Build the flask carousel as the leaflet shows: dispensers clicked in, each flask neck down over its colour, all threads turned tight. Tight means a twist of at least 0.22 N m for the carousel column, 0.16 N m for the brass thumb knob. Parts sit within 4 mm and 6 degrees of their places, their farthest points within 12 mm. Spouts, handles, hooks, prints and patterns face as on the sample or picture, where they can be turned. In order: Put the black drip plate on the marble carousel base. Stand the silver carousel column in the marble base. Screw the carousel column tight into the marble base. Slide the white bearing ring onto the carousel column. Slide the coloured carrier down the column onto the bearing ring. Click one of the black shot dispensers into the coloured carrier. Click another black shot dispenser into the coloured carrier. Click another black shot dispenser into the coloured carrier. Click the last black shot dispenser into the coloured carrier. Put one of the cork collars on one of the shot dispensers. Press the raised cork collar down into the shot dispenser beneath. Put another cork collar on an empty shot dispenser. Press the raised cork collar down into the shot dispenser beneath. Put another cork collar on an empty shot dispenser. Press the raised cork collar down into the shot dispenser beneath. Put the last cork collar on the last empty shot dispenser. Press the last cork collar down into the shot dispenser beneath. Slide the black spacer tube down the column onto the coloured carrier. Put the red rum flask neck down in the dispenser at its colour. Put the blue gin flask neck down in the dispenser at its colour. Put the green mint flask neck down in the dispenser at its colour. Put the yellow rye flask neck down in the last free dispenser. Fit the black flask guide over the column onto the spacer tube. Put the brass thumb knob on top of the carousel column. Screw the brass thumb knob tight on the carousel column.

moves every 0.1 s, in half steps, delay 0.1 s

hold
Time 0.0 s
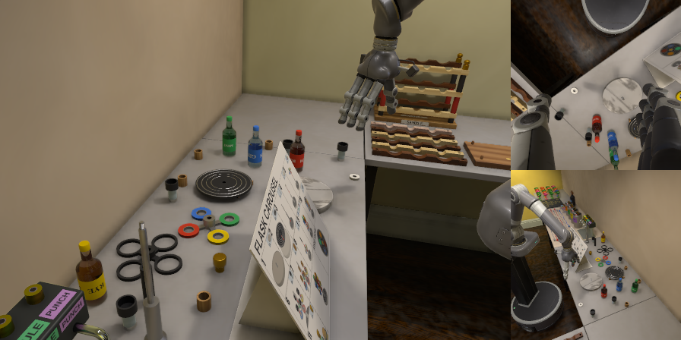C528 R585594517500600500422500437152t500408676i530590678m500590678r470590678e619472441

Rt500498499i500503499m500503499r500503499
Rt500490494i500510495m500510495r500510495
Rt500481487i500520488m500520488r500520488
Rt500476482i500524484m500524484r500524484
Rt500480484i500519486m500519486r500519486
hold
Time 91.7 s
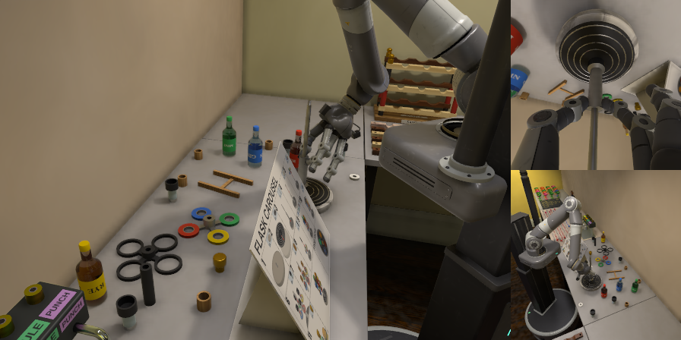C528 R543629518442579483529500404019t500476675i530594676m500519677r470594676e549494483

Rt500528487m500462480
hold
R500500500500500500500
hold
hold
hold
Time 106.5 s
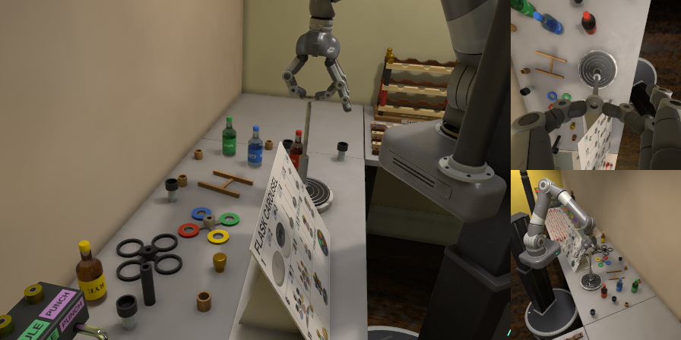C528 R541585517496600498597503477023t500473658i530595676m500520659r470600674e568473432

R502520501
R501524503
R500532500497500501500
R500538500492500503500
R499536502485500505500
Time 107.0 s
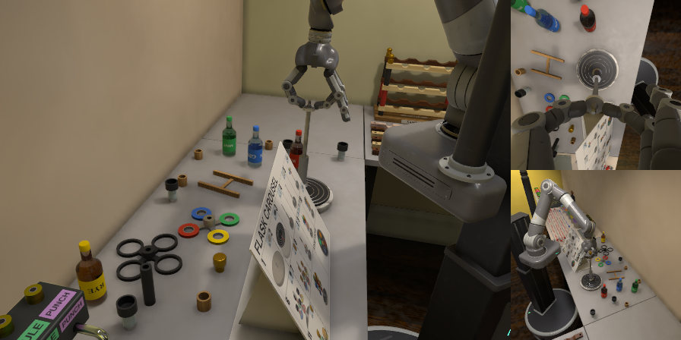C528 R541593517495600495597503477023t500473658i530595676m500520659r470600674e564476437

R501534503481500505500
R501534503472498506500e461524568
R501534503464498509500e444542578
R499538502461500510500t500513492m500483491e441554590
R501540503459500511500e448560600
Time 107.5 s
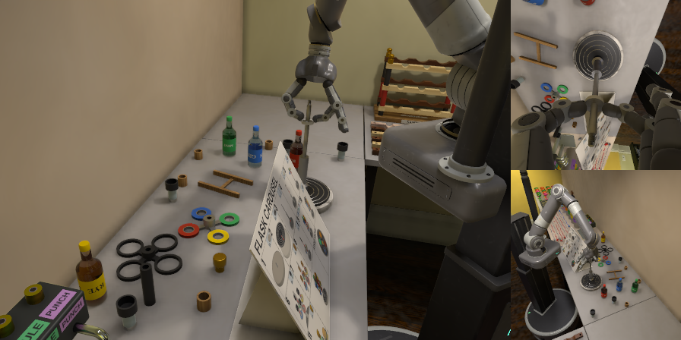C528 R541603517489594467597503477023t500473658i530595676m500520659r470600674e552484457

R501540503461498510500e471550605
R499538502466498510500e492538598
R500534500475500507500e496534578
R500536500483500504500
R501544498490500502500
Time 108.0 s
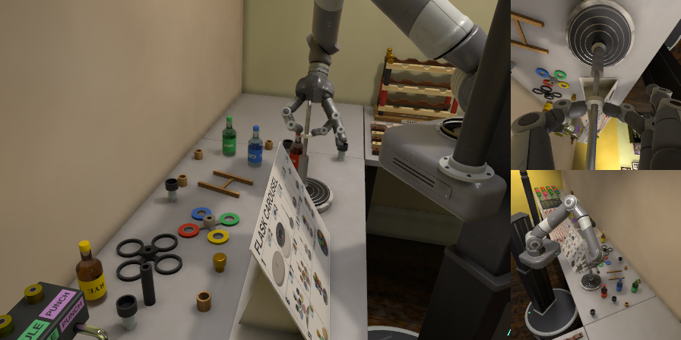C528 R541613517484580442597503477023t500474657i530595676m500521660r470600674e547496481

R501552498
R501550498500500500500
R501540498
R500530500
R500522500
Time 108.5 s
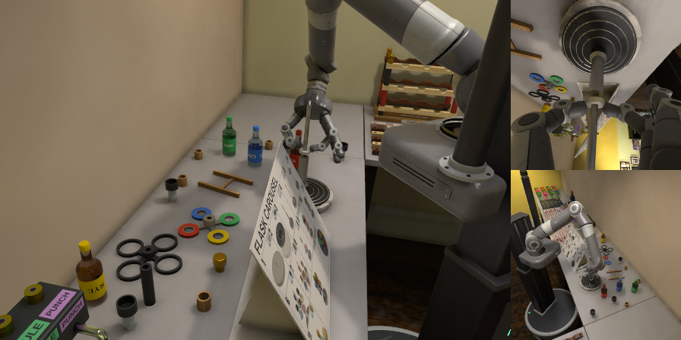C528 R540624517483578440597503477023t500474657i530595676m500521660r470600674e544503486

R500514500
hold
hold
Rt500509497m500483492r500500499
Rt500501507i500507497m500496506r500506496
Rt500473522i500516491m500526521r500514491
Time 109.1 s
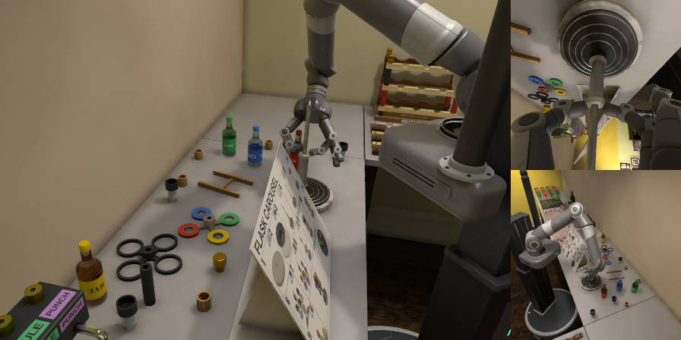C528 R541627517483579440597503477023t500474658i530595676m500520660r470600674e543505486

Rt500447520i500521487m500554520r500516490
Rt500439510i500520486m500566509r500516489
Rt500460500i500514490r500513490
Ri500509493
Rt500490497i500505496
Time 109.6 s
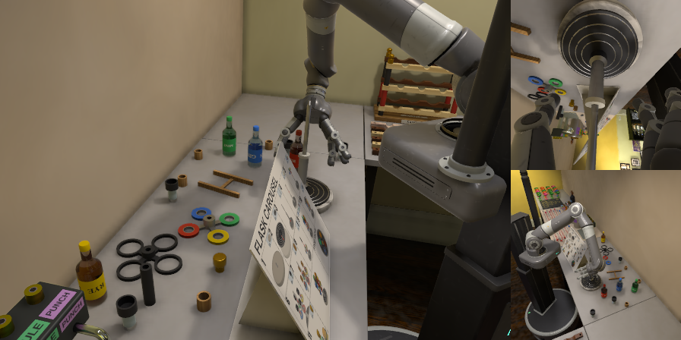C528 R540627517483579440597503477149t500414678i530622660m500587679r470622659e543505486

hold
R501496503t500503498m500494499
R504486510t500511499m500488499
R505476519
R505466530t500509499m500489500
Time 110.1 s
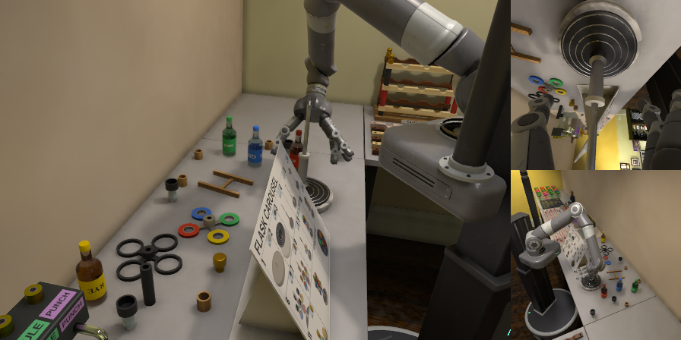C528 R541625519483579441597503477140t500417677i530625657m500580678r470624657e544504487

R494466541t500508499m500488500
R469478554t500507500m500488500
R439494563t500506500m500488500e492536529
R415510564t500507500m500488500e482554532
R401520556t500507500m500488500e481562531
